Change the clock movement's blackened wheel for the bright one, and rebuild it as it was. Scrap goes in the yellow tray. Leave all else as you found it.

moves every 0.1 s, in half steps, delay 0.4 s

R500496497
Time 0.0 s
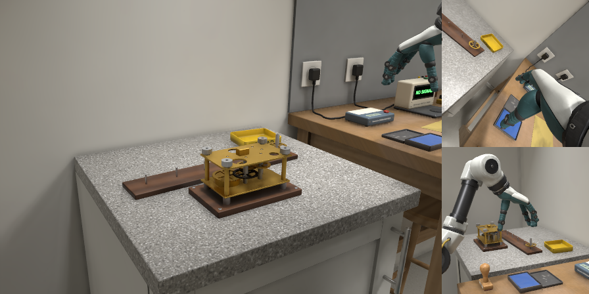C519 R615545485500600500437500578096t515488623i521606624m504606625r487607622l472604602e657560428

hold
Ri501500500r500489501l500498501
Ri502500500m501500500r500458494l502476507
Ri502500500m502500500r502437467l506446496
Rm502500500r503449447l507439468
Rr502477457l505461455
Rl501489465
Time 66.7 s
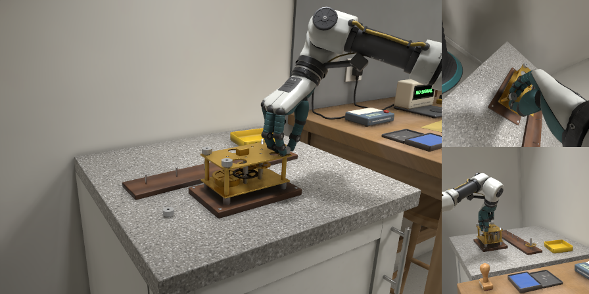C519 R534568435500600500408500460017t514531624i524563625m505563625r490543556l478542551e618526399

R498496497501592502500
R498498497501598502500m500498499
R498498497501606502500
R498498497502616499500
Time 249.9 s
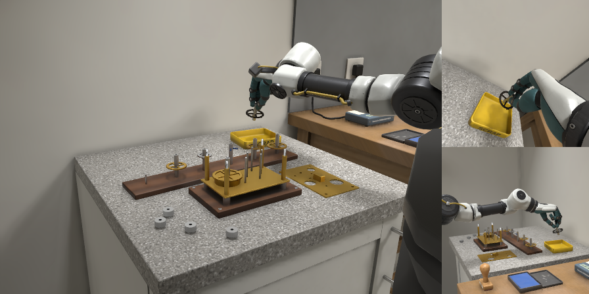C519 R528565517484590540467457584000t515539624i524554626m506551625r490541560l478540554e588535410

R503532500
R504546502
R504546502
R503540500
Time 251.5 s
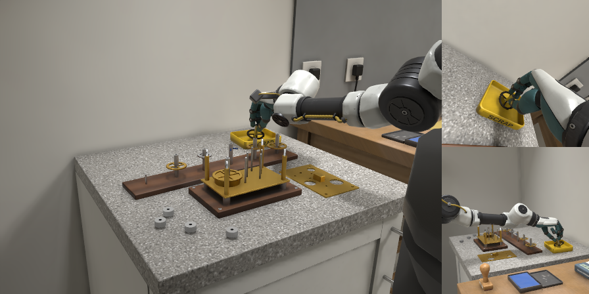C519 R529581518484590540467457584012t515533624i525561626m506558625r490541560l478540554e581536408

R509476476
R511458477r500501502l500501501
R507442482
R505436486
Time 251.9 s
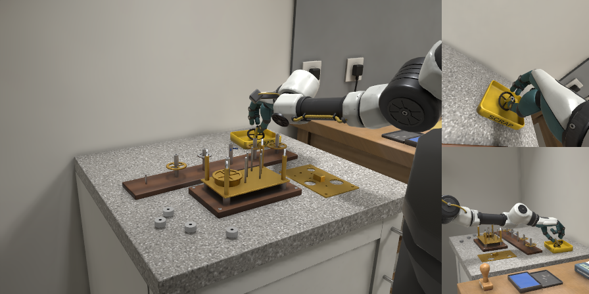C519 R529580517484590540467457584022t515529624i524565625m506565625r490539564l479538558e583537408

R502448489
R500468493
hold
hold
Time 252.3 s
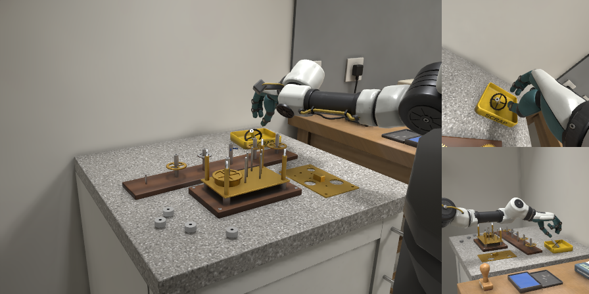C519 R530571514484590540468457584022t515528624i524565625m506565625r490540566l479539559e591538408

hold
hold
hold
R500480497
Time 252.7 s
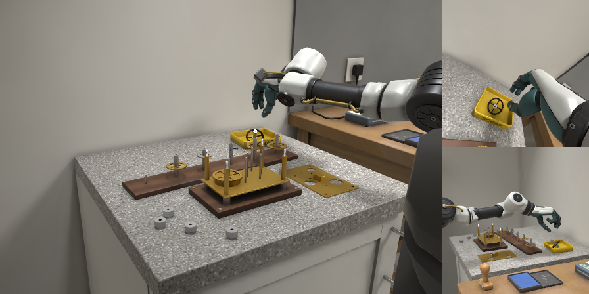C519 R530568514484590540467457584022t515528624i524565625m506565625r490540566l479539559e593538408

R502468496496500498500t500504500i500497500m500497500
R506466481476500491500i499498500m500499500r500500499
R505480464457500482500t500503500i500498500m500497500r499500500
R505486456451498481500t500503500i500498500m500499500
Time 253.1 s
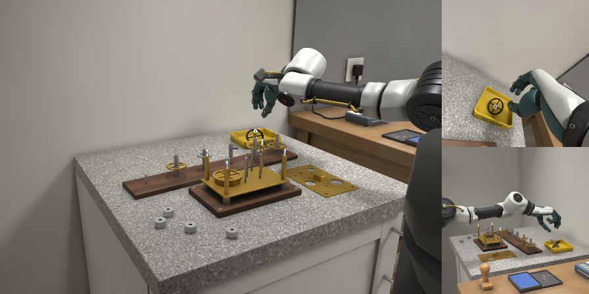C519 R530567514484591540467458584022t515528624i524565625m506565625r490540566l479539559e593537408

R503492463461498484500t500499500i501500500m500501500
R503494478476500491500t500499500i500499500m500500501
R502496489489500496500t500499500m500499500r501500500
hold
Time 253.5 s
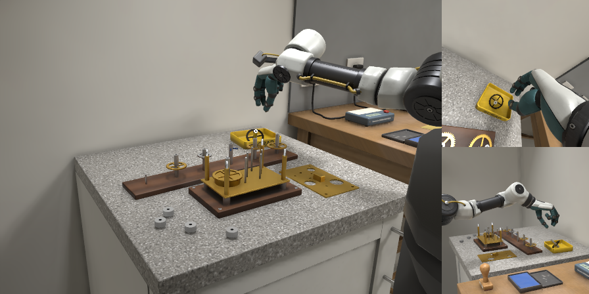C519 R531564508493598519465479591015t515532624i524562625m506562625r490540566l479539559e591533412

R500496497
hold
Ri500501500 B497502500
B488509500
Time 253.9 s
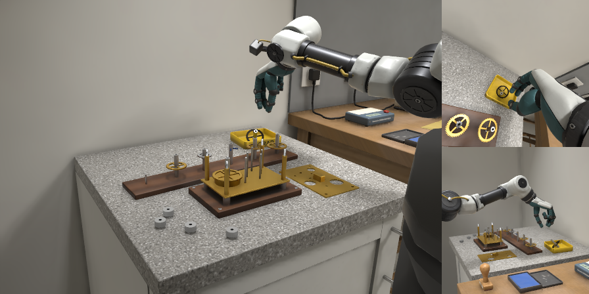C519 R532564505497600508463491593015t515532624i524561625m506562625r490540566l479539559e589531414

B476519500
B468525500
B469524500
B477518500
hold
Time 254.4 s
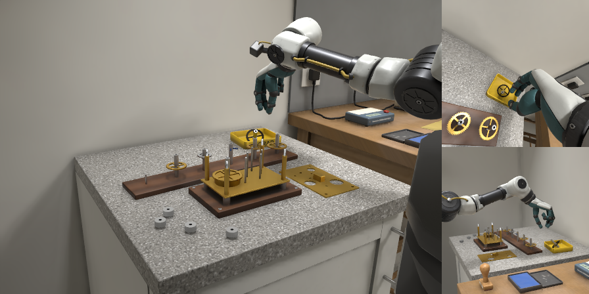C519 R533565501497600508463492593015t515532624i524562625m506562625r490540566l479539559e592532408

hold
hold
hold
hold
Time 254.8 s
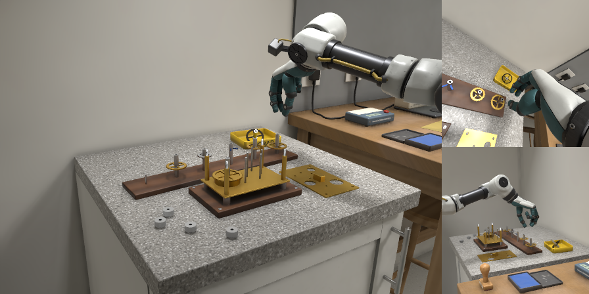C519 R540561486496599510464490593015t515532624i524562625m506561625r490540566l479539559e596531397

hold
hold
hold
hold
